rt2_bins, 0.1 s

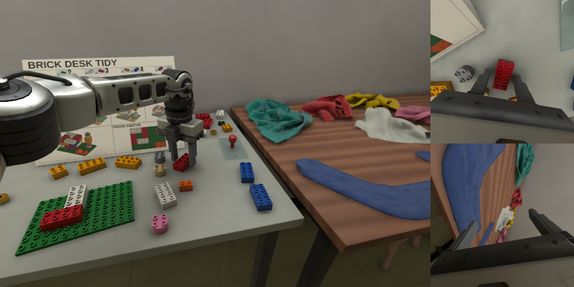R 416 -441 134, 91 0 -42, 38 44 81, 110. L 589 90 22, 0 0 -100, -43 -90 0, 50. Base. Head 0 30. Camera 130 0 336, 87 0 -50, 0 -100 0

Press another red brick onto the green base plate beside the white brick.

0 128 128 128 128 128 128 0 128 128 128 128 128 128 139 128 128 128 128 128
